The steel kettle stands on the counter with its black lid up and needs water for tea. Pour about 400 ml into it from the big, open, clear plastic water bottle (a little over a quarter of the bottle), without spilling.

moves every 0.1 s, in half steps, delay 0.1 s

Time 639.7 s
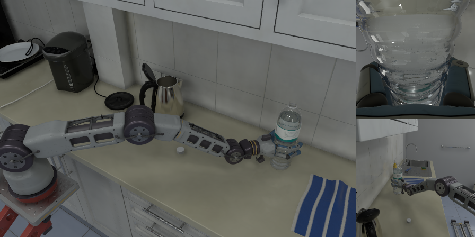C537 R605712481598500520480500598066t518457646i518539646m482539646r482461646e461670460

Rt500505500i500495500m500495500r500505500
Rt500505500i500495500m500495500r500505500
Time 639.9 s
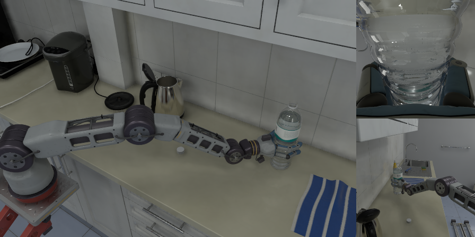C537 R605712481598500520480500598059t518460647i518535646m482535646r482465646e461670460

Rt500499500i500495500m500495500r500505500
Ri500495500m500495500r500505500
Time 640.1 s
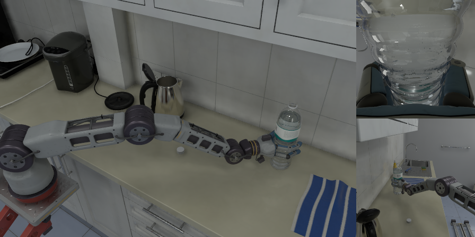C537 R605712481598500520480500598054t518462647i518533646m482533646r482467646e461670460

Ri500495500m500501500r500505500
Ri500495500r500499500
Rt500510499i500488497m500487497r500512497
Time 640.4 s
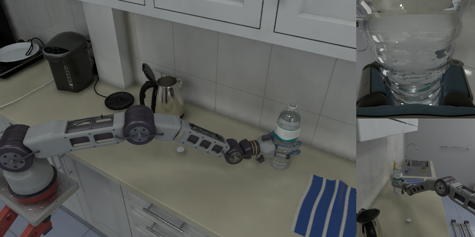C537 R605712481598500520480500598053t518460647i518529647m482531646r482470646e461670460

Rt500520496i500475491m500472491r500526491
Rt500527493i500466486m500464486r500536486
